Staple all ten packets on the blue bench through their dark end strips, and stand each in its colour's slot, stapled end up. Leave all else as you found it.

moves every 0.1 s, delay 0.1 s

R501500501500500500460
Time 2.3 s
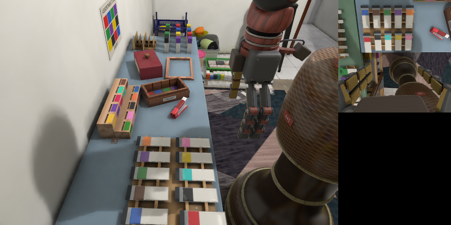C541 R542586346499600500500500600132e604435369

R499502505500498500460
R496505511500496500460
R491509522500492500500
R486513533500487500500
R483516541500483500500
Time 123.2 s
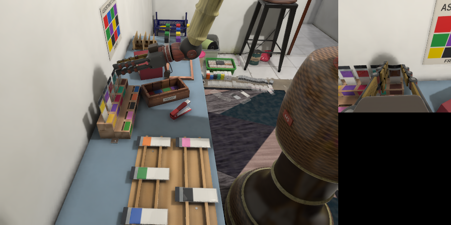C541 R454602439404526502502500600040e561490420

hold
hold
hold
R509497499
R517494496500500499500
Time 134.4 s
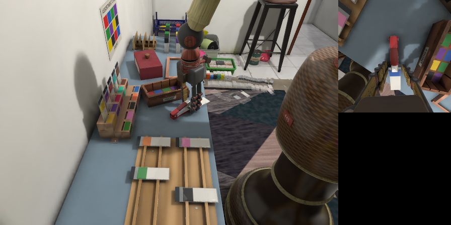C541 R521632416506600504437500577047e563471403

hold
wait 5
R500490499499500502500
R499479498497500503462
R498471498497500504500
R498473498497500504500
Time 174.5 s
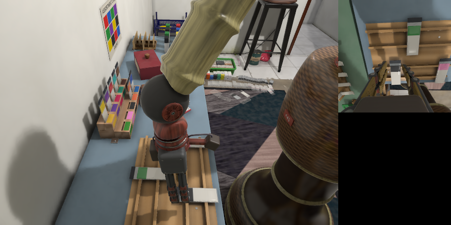C541 R507624322512599500503500600047e560474348

R500510503
R501514503
R501514501
R500511501
R500508501
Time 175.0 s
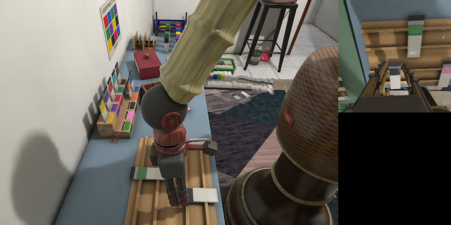C541 R507629322512599500503500600047e558478348

R501505501
hold
hold
R501501501500500500492
hold
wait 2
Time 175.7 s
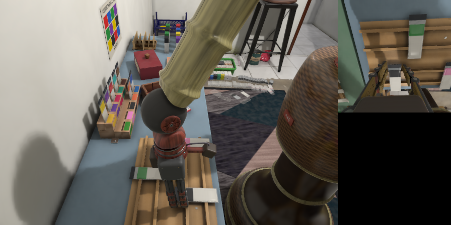C541 R506631322512599499503500600047e557479347

hold
R502501501500500500497
hold
hold
hold
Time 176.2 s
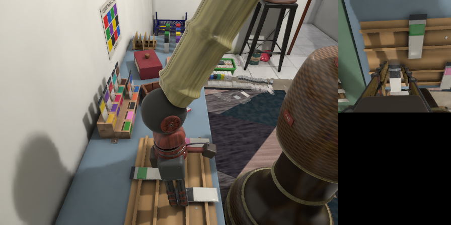C541 R507631322513599499504500600039e557479347

hold
R501493502
R502485505500499500500
R505481519500496501500
R511484534500493501500
R514490545500491501500
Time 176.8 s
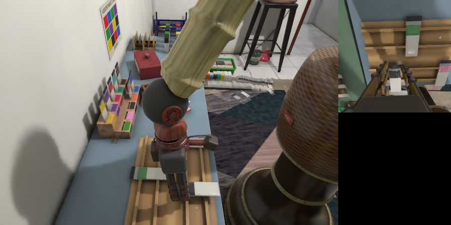C541 R508626325512599500501500600039e559475350

R516497550500490500500
R516501552500489500500
R516501552500489501500
R516500551500490501500
R517500551500490500500
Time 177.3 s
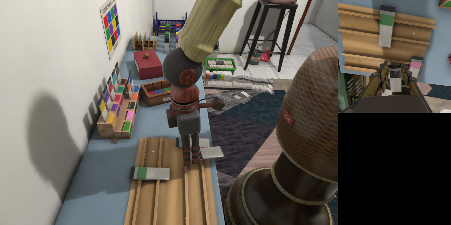C541 R515623351510599501483501598039e562466364

R516500551501489500500
R516501551501489501500
R516501551500490501500
R517501552500490501500
R516501552501489501500
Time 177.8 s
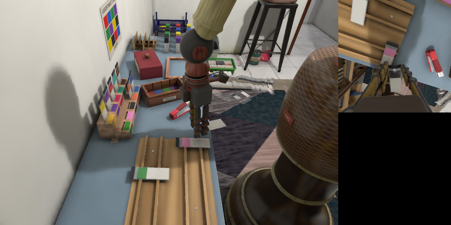C541 R524623378509600502464501593039e565462380

R516500551501489500500
R515500551501490500500
R516501552500490501500
R515501552500489501500
R512503549501490501500
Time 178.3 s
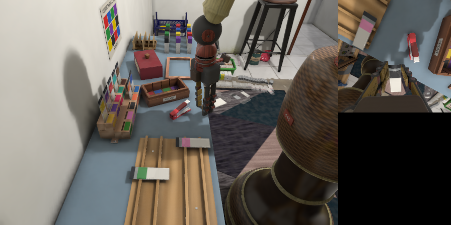C541 R532623405507600503447501585039e569459397

R497510538501492500500
R483517525501494500500
R478517512
R483513503
R491506499
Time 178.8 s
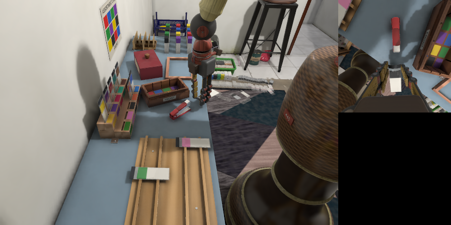C541 R530629423506600504436501577039e566465408

hold
hold
R500500499
hold
hold
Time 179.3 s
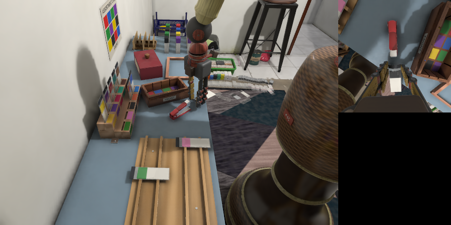C541 R528630423506600504436500577039e565466408

hold
R500501499
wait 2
R501500499
hold
R499501498
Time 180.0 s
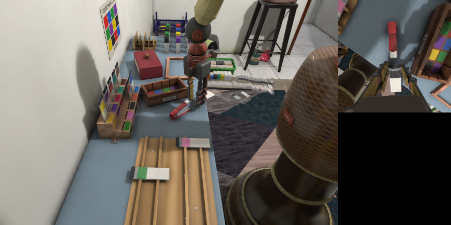C541 R527630422506600504436500577039e564467407

R495502495
R491503491
R488503488
R488504489
R490505491
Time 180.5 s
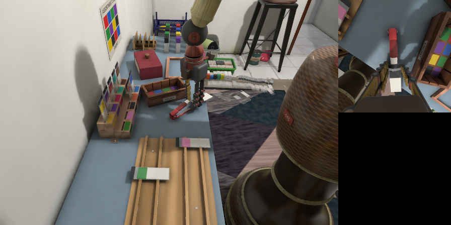C541 R523631419506600504436500577039e562468405

R494504495500500500508
hold
R501501499
hold
hold
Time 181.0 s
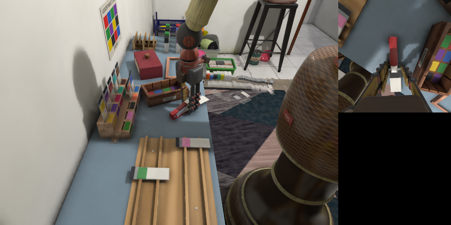C541 R520632416506600505436500577041e561470403

hold
hold
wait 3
R502500501
hold
hold
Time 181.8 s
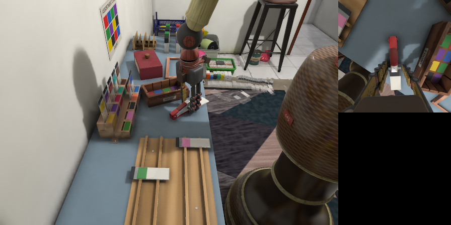C541 R520632416506600504436500577047e561470403

hold
R500490499499500502500
R499480498497500504462
R498472497497500504500
R499473497497500503500
R498482498
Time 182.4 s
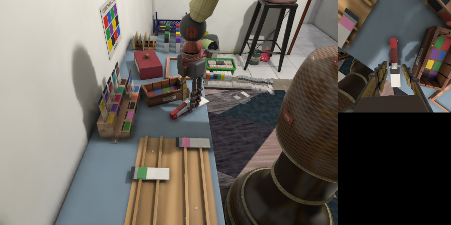C541 R520625416502600502436500577047e565463403

hold
hold
R500501500500500500474
hold
hold
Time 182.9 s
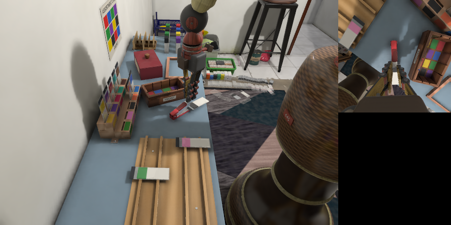C541 R519620415500600500436500577008e568460403

hold
R501502501
R502506502
R503510502
R504513502
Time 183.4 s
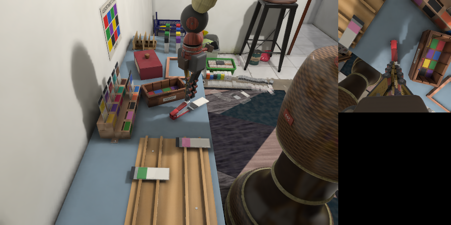C541 R520621416500600500436500577000e567461404

R505514502
R506515502
R506517501
R506518500
R508521499
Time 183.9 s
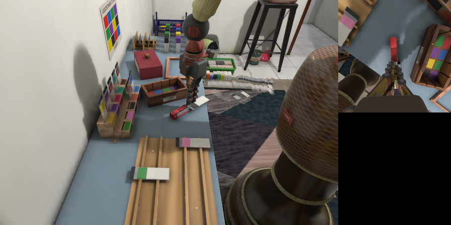C541 R521627417500600500436500577000e565465405

R508520499
hold
R507518499
hold
R507517499501500497500
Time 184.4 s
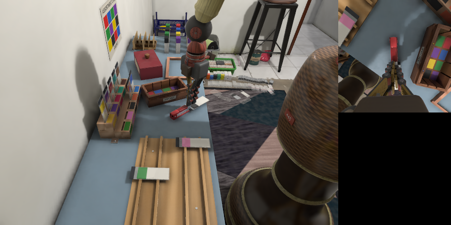C541 R521628417497600499436499577000e565466406

R504508499
R501497499
R498486497
R497481496501500499538
R498481497503500496500
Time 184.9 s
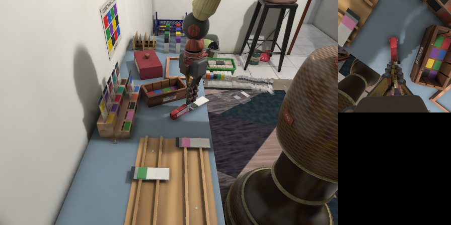C541 R521626416500600500436500577000e566464405

R501486500506500492540
R501494501505500493540
R499498500503500498540
R501500500501500500535
hold
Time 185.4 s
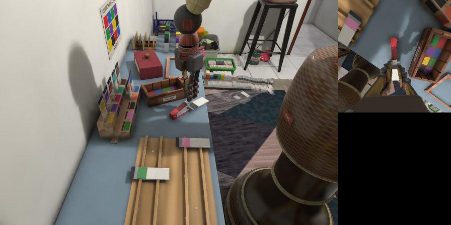C541 R520620416508599506436500577021e566461401

hold
hold
hold
hold
hold
R501505500501500499500
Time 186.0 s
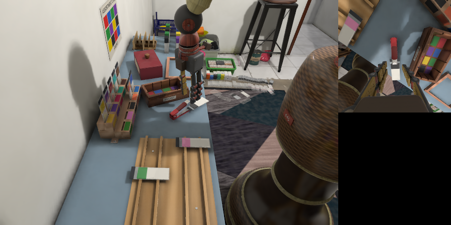C541 R520619416508599507436500577047e566461401

R501511501502499498500
R501520500503499496500
R501525500504499496500
R500524500503499497500
R501519500
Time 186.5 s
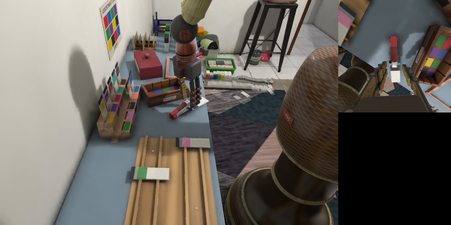C541 R520627416513599511435500576047e561468400

R502514500501499500500
R502510500
R501506500500500500500
hold
hold
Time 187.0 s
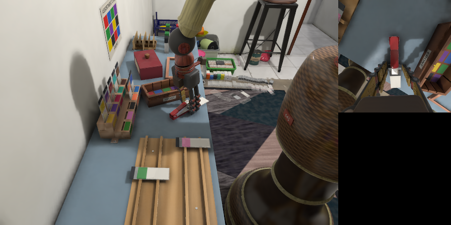C541 R520633416515598512435500576047e557473399

R500501500500500500492
hold
hold
hold
hold
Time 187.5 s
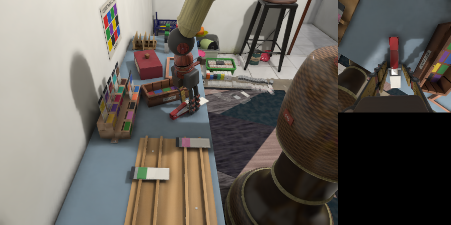C541 R520633416515598512435501576047e557473399

hold
R501501501500500501497
hold
hold
hold
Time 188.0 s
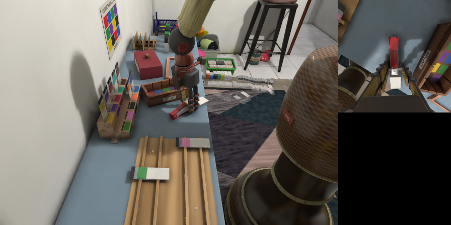C541 R520633416514598512435500576039e557473400

R507498505
R513493510
R518482514499501501500
R518470514497502503500
R509459509495503507500
